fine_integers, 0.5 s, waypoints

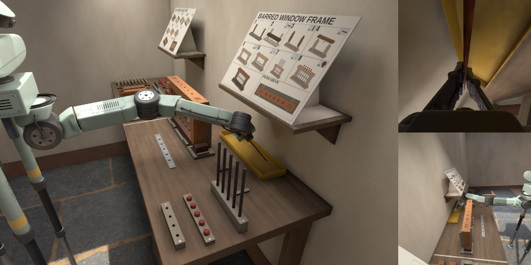R 1006 -63 83, 52 57 -64, -82 11 -57, 5. Base. Camera 444 -871 622, 33 81 -48, 93 -38 0
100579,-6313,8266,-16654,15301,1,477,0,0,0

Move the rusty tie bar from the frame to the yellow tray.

101479,-5913,7266,-16614,15711,337,27,2,0,0
